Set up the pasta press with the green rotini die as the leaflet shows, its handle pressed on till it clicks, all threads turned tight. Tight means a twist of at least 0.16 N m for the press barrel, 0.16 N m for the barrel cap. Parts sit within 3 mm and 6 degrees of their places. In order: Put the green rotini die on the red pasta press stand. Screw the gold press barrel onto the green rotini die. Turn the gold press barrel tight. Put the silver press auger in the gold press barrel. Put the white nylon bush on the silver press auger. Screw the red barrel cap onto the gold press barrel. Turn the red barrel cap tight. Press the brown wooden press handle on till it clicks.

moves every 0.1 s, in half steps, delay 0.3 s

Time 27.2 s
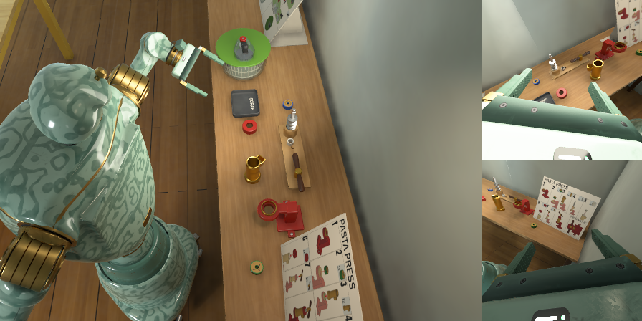C559 R452722252585536539551462423110e358748262 L481734466586541469453537420110e390758449

hold
R500494500e492488499 L500494500e483482506
R497478501e481464494 L500480500e457450517
R497462501e473442491 L497462501e445424525
R497450501e474434490 L496450500501500498500e448414528
R500446500e479434487 L497446501e455414531
R501450498e485440490 L500450500e467422528
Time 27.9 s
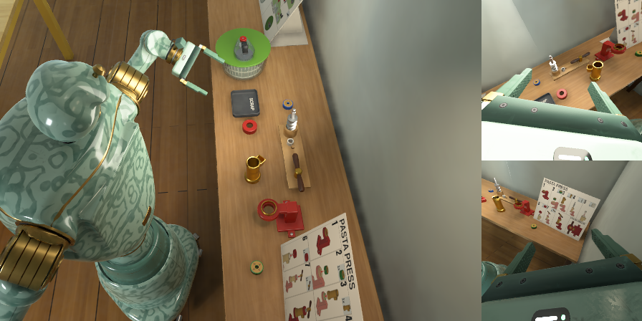C559 R451717252585536539551462423110e354741261 L481730466586541469453537420110e383749452

R501458498e485446494 L502456501e473428524
R500466500e486450498 L502466501e474432517
R502480501e487460501 L500480500500500500500e476442512
Re491480501 L500494500e484466507
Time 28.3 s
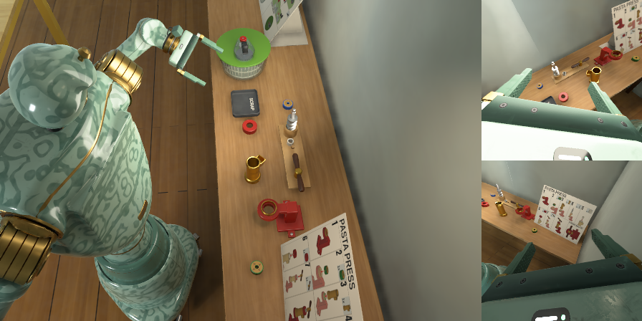C559 R451707252585536539551462423110e351727258 L481719466586541469454538420110e375731458

hold
hold
R500498500
hold
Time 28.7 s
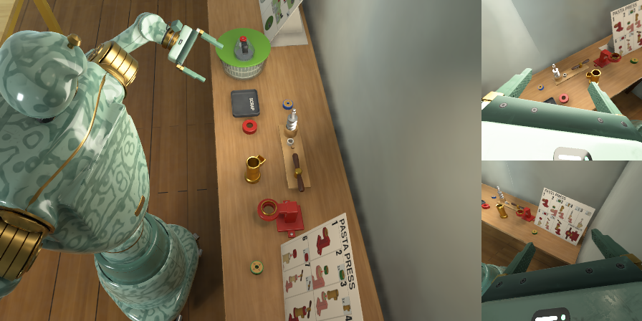C559 R452705252585536539551462423110e349722258 L481717466586541469453537420110e371723460

R504498510501496498500 L498500488493504501500
R511496526504490495500 L499504471481508503500
R519492549507482492500 L498506447467516506500
R524488568511476489500 L495506427454522507500
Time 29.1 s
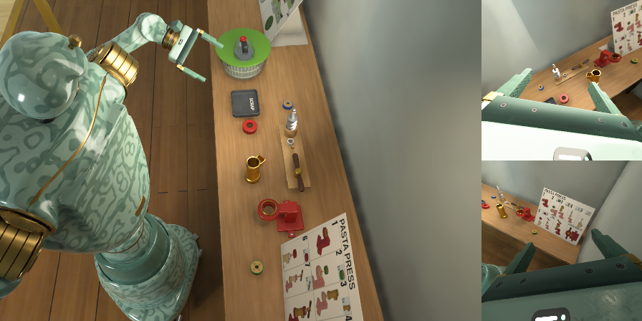C559 R452704253585536540552462423110e349722258 L481717465585541468453536420110e371724460

R527482584514468486500 L490498412443530507500
R528474597516462483500 L482486400437538507500
R523464604519458480500 L476472400433542505500
R515456603523456479500 L471460406433546505500
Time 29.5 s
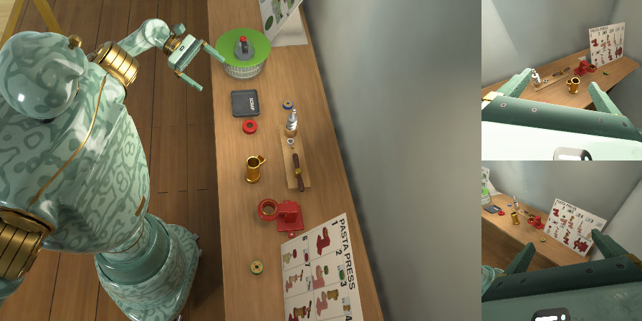C559 R457702267578526557562464431110e355725257 L480718450577530443439507421110e374727459

R508446598528456479500 L466448417435550502500e538536485
R502438591532458479500 L464436429436552498500e543540483
R502430574541462480500 L460428443438552494500
R504424553550466483500 L458424455441554491500
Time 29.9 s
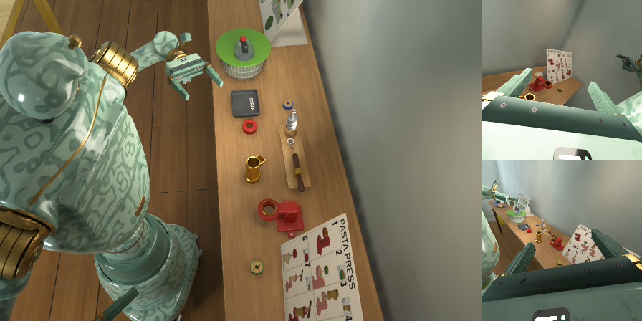C559 R460693289558505581577464447110e367730254 L474710430552496415417473451110e380734456

R513424527556472488500 L457424472442556488500
R523428503561480494500 L460424486441556487500
R540440482563490504500 L466422499441554485500
R557456465562496512500 L475420509443554486500
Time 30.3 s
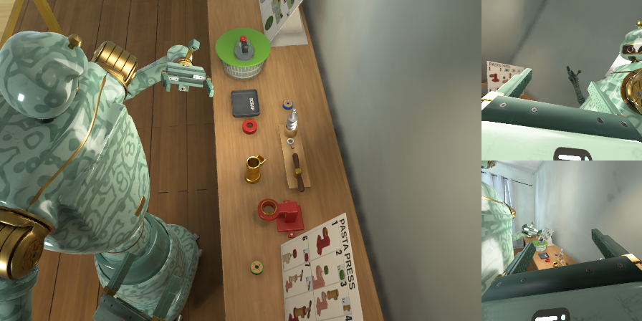C559 R461678301535470589585471456110e384739259 L465694420514455412405467501110e390742452

R573474454562502518500 L490416515442554488500
R587494449560508526500 L511414515442550494500
R595516452554510532500 L533412505451542504500
R596534459546512536500 L550414488466536514500
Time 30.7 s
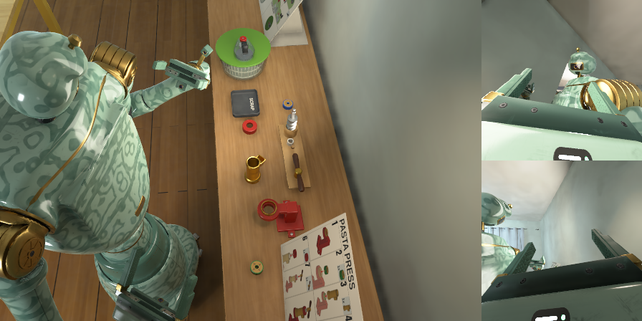C559 R472667295535436569588498453110e396746271 L460677422477423441414488549110e408750444

R598548470541512538500 L562420469480526524500
R596562481536512540500 L570430450494518532500
R591572494529512542500 L572444434505512535500
R582576505520512542500 L568456422516506536500
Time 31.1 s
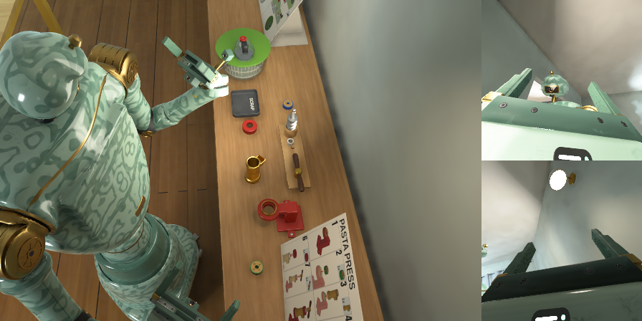C559 R493673287556428542581536453110e401750280 L469658420471409472432499573110e428753436

R576582515513512542500 L564470410526500538500
R570586524510510541500 L561486402534496538500
R564588534505510541500 L560504399542492536500
R558588543501510541500 L556522398545490533500
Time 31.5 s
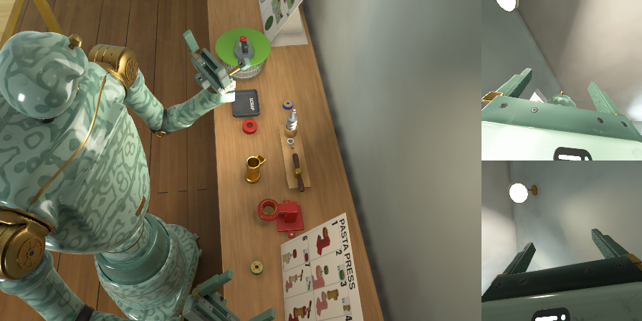C559 R511688288578443526562565455110e402750281 L484648403492407464440476576110e439751438

R550588548495508539500 L551542400550486531500
R540592551489508539500 L548558403556482527500
R531596556482508540500 L545574415561480525500
R524594559478508539500 L542588428563480521500
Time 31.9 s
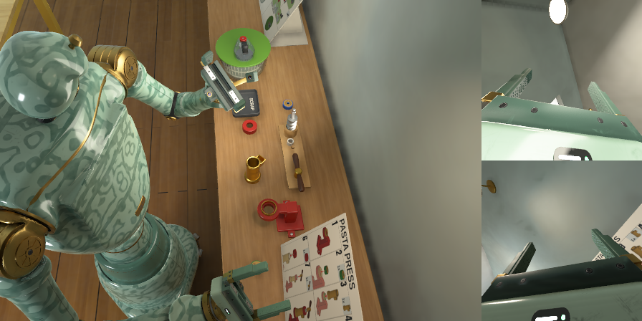C559 R524706297592467520539579453110e405743267 L496652381515423438446441560110e449743453

R515590564470508537500 L539600445564480517500
R507588569462506536500 L539610462568478514500
R497578566456504534500 L541616484568476512500
R489568560451504530500 L542620504567474510500e530390527
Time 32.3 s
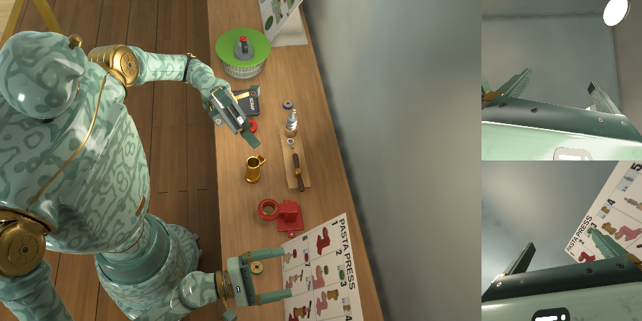C559 R530726310599496516513577438110e416735260 L504670364534461415452414520110e463717475

R484556552446502526500 L539620522566476507500
R479544541444500523500 L533616535566478507500
R479534526442498522500 L533608548563480508500
R480528513441496524500 L531602558562482508500
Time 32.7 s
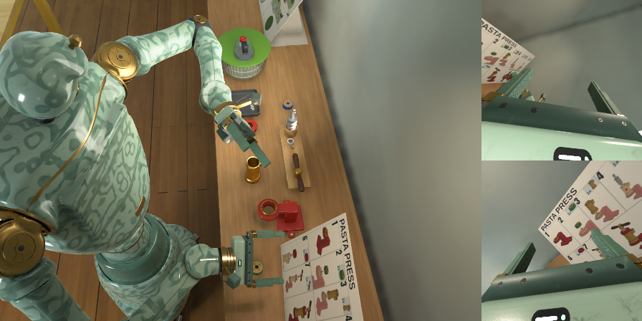C559 R528742323597522509496551414110e426734264 L513695363551505414460413471110e470694481

R483522504449494529500 L531594568558482506500
R486520497461490534500 L530588577555482507500
R487516495472488536500 L527580584553482508500
R486510497482488538500 L524572590550484509500
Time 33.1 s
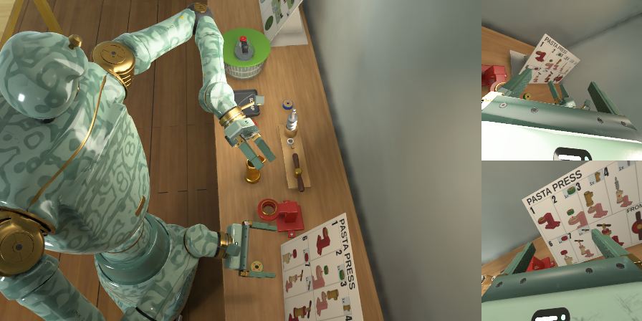C559 R524749326592540498493509401110e432732268 L520717376561542433471434431110e470686483

R486504503491486537500 L523566593546484510500
R481502510498484538500 L521562597543482511500
R480496511503482536500 L520556601540482512500
R479492515507484531500 L517550602536482512500
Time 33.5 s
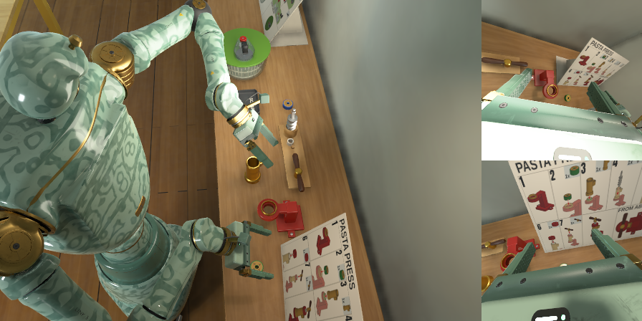C559 R521751325578562498503493400110e438727267 L526734395564566461484463409110e469684484

R481490516507486525500 L514542598532482511500
R484490513505490519500 L510534588526484510500
R491492507504494512500 L507526574520486508500
L504518555515490506500
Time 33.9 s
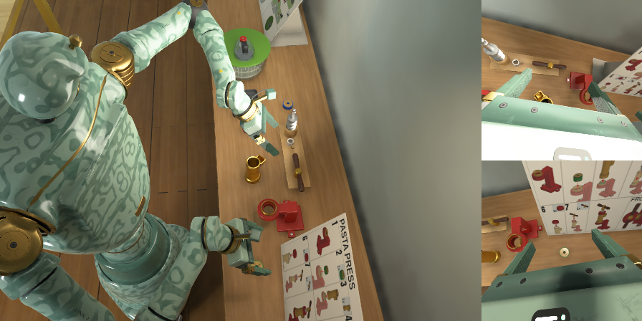C559 R517750328562578508516497401110e442722266 L529745416561578489498488401110e466684486

L501510535509492504500
hold
hold
hold
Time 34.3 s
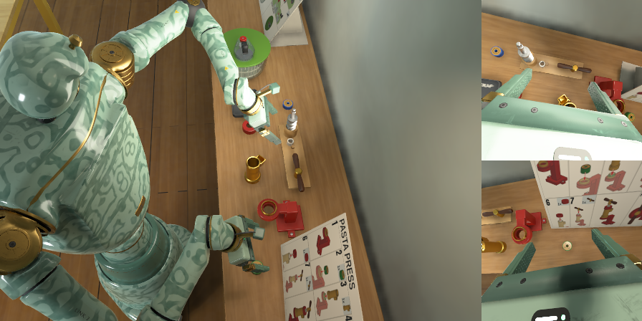C559 R516749329557581511519500402110e443721266 L530749429557582503506499400110e464684487

R499518502500500500460
R499538502500500500460
R499564502500500500463
R499582502
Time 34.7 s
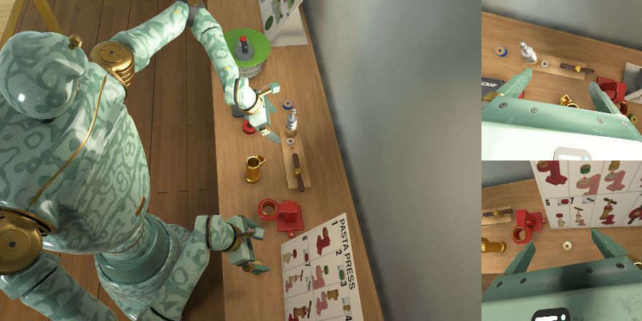C559 R516751329557581511519500402099e443721266 L530749429557582504506500400110e464684487

R499596502
R499602502
R499598502501498498500
R499588504
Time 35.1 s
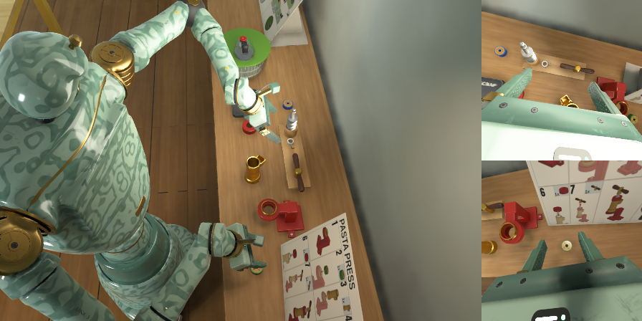C559 R516768330557582511519500402062e439727268 L530749429557582504506500400110e464684487

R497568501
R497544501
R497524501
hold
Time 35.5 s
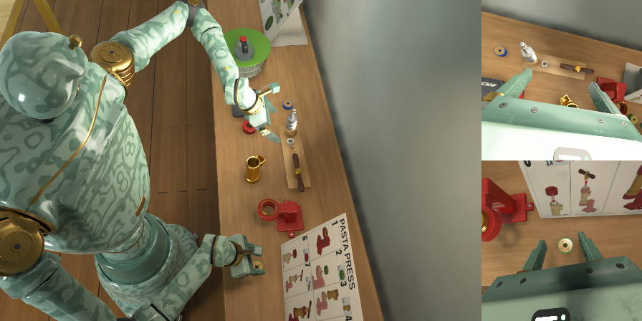C559 R517786330557581511520500402062e436732272 L530749429557582504506500400110e464684487

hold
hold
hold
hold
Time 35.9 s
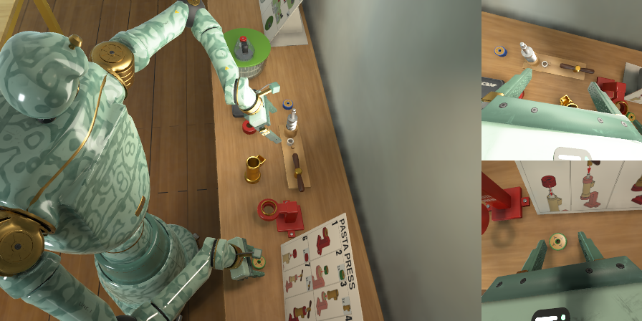C559 R516789330557581512520500402062e435733273 L531749429557582504506500400110e464684487

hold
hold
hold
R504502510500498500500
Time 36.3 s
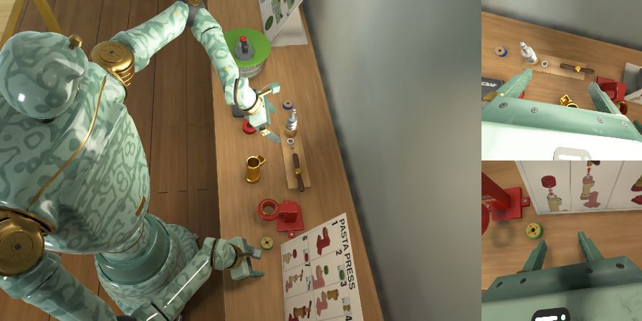C559 R516789330557581512520500402062e435733273 L531749429557582504506500400110e464684487

R510506523501496498500
R514508534501494498500
R517510537501494498500
R515508532501494498500
R509508525
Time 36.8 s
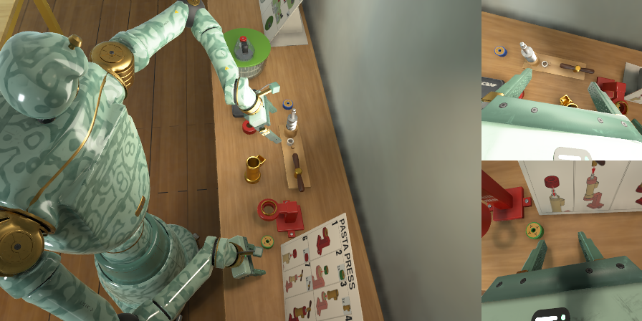C559 R518790333558581513522500402062e437733276 L530749429557582504506500400110e464684487

R503516514500498500500
R500526504
R498530499
R498526499
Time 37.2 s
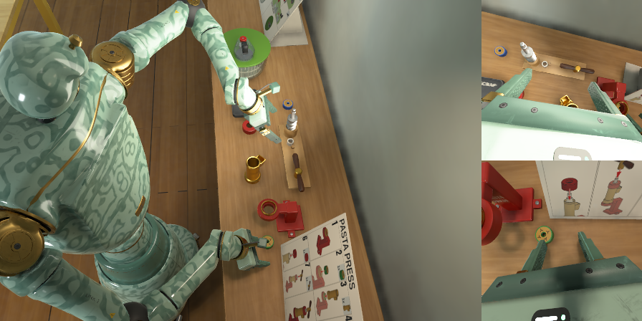C559 R521792340558580515525500403062e440733281 L531749429557582504506500400110e464684487

R498516499
hold
R498502499
hold
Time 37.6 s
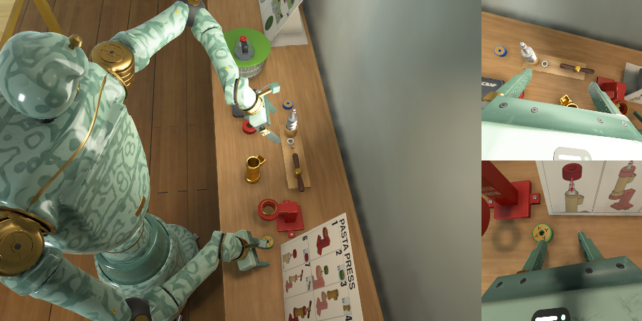C559 R521798340558580515525500403061e439734283 L530749429557582504506500400110e464684487

hold
R498490499
R499476502
R508460512499498504500
R514458525497494507500
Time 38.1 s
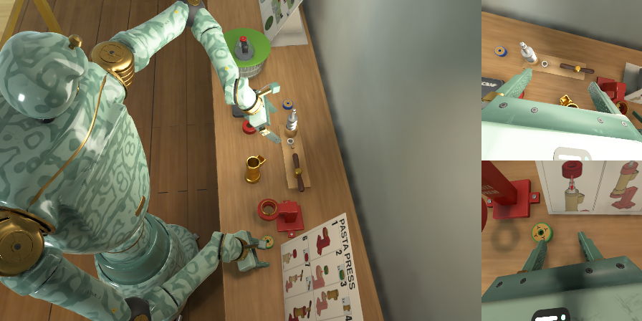C559 R521798340558580515525500403062e439734283 L530749429557582504506500400110e464684487

R518468540496492511500
R522482548497492514500
R518490542497494512500
R511492526496496509500
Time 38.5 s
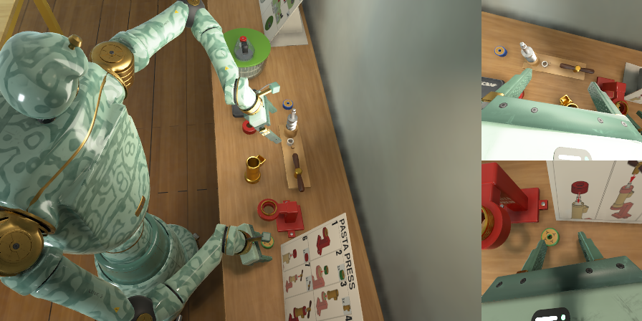C559 R523790345553583516529500404062e444731285 L530749429557582504506500400110e464684487

R504496512
hold
hold
hold
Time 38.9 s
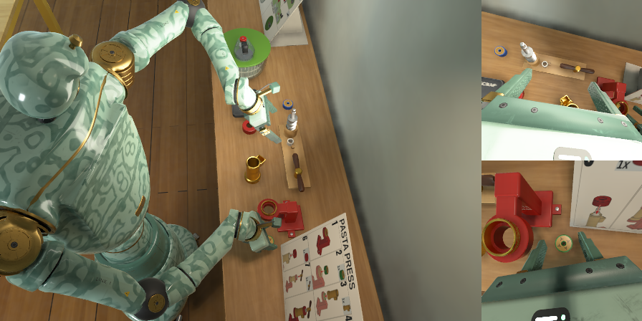C559 R526789351547587515532499405062e450727293 L531749429557582504506500400110e465684487

hold
R500510500
R500522500
R500534500
R498538499
R498534499
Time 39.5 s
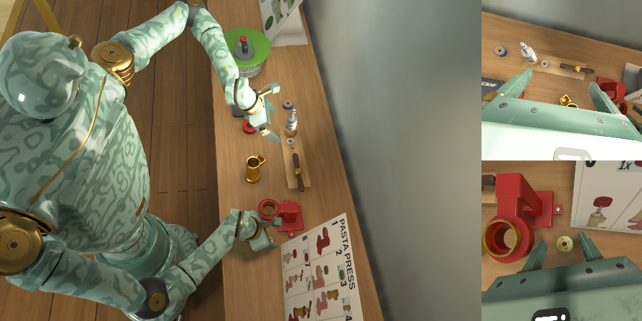C559 R526790351547587515532499405062e449728294 L530749429557582504506500400110e464684487

R498524499
R498514499502498501500
hold
hold
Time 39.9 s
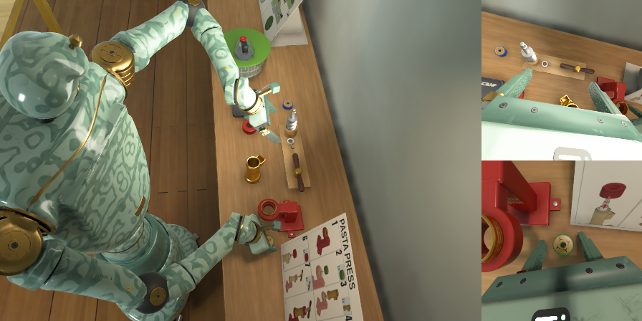C559 R526798351547587515532499405062e449729297 L531749429557582504506500400110e464684487

hold
hold
R500498500500500500460
R500498500500500500460
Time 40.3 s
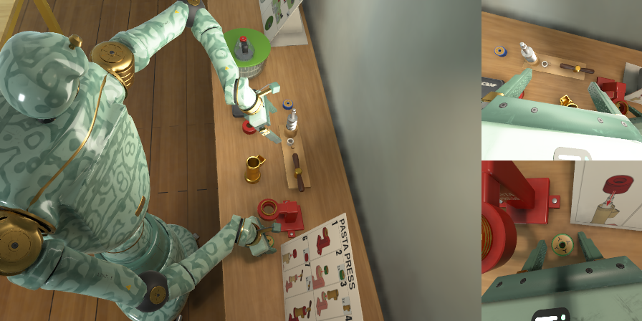C559 R526799351547587516533500405062e449729297 L531749429557582504506500400110e464684487

R499500502500500500460
R497500501500500500490
R498496499500500500490
R501482498500500500490
R502464501
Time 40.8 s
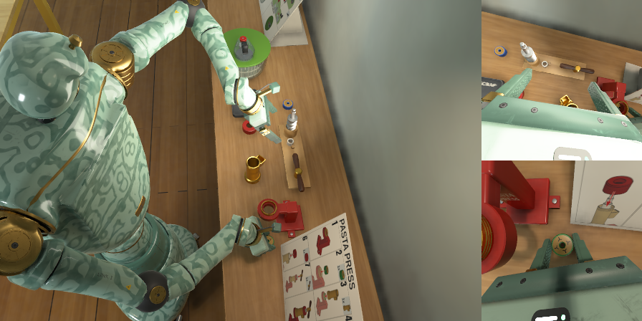C559 R526799351546587516533500405041e449729297 L530749429557582504506500400110e464684487

R500440500
R500420500500498500500e505488472
R502406501500494500500 Le503492499
R500402504500492500500
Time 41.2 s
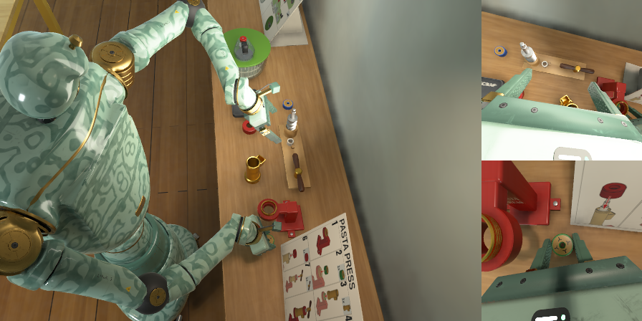C559 R526794351546587516533500405041e449728293 L531749429557582504506500400110e464684487

R496406520500490500500
R493418538500490500500
R489450560500490500500
R484484573500492500500
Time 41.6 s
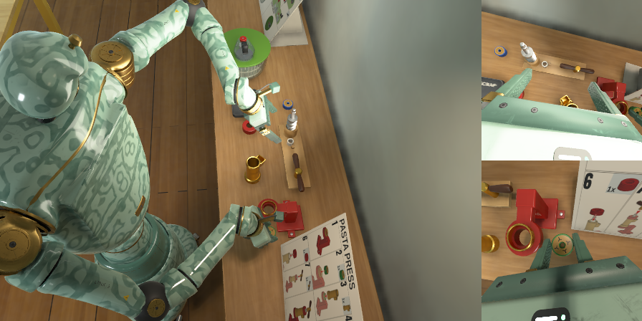C559 R526774352546587518537500407041e452723289 L530749429557582504506500400110e465683487

R486504561500494500500
R491510537
R494508515
R497502503
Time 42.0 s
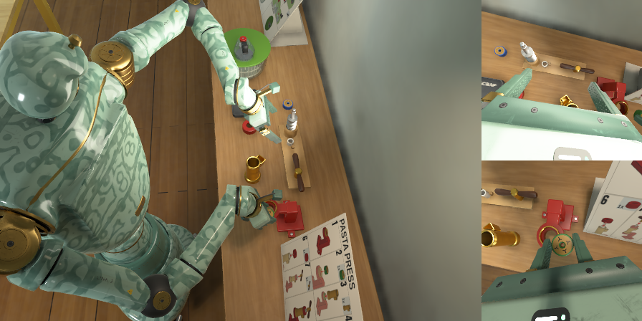C559 R523766365545587521543500410041e455721296 L531749429557582504507500400110e465683487

hold
hold
hold
R507502505
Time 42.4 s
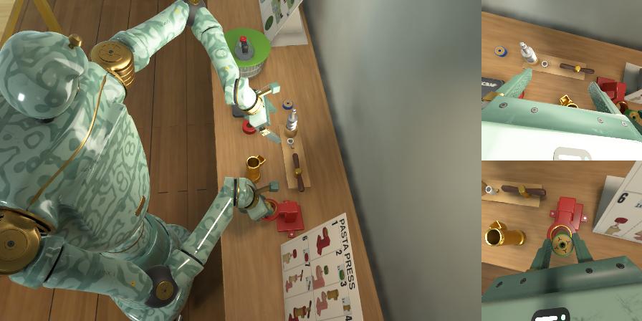C559 R522768368544587522543500410041e455721298 L531749429557582504506500400110e465683487

R515506510
R518508514
R514508512
R508514507
R501518503
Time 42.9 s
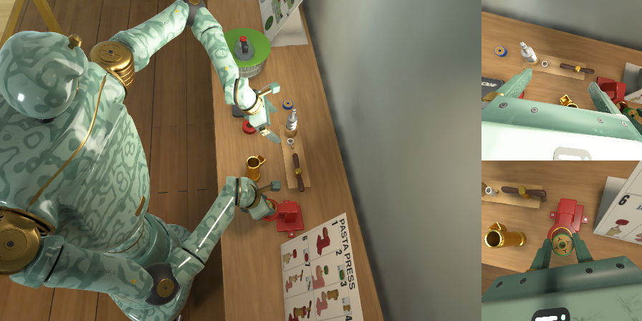C559 R525769369544587521543500410041e456721301 L530749429557582504506500400110e465683487

R498518499
R499516497
R500510500
hold
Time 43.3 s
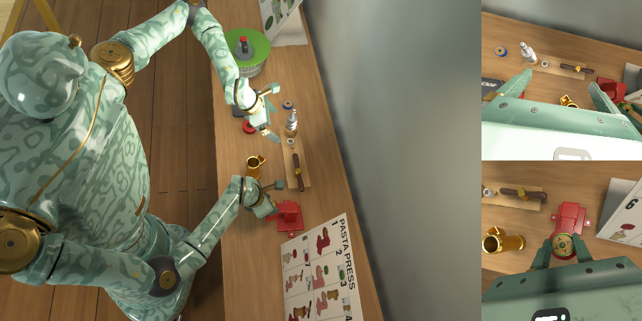C559 R526772371544587522543500410041e456721303 L531749429557582504506500400110e465683487

hold
hold
R498506499502500501519 L497504497492488503460
R498504499 L494506493481474505500
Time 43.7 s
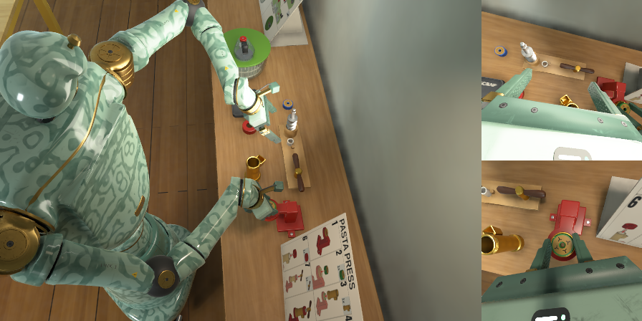C559 R527773370545587521543499410041e455721303 L530749429557582504506500400110e465683487

R499488497 L491510490471456508500
R496466494 L487514488463442511500
R479456477500504500500 L483518484458430513500
R461456456501508498500 L481518484458424513500
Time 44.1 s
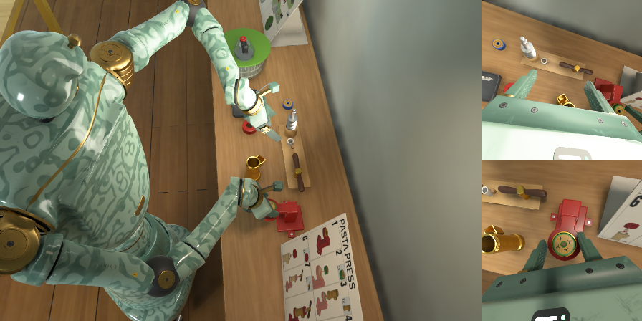C559 R526774370545587521543500410060e455721303 L530750428555584503520491402070e466683486

R448470436501510496500 L481518482460420514500
R440484424500512496500 L483518483460418514500
R434492422500512496500 L483518483464420514500
R431492420501512496500e447522418 L483518484466416514500e517502485
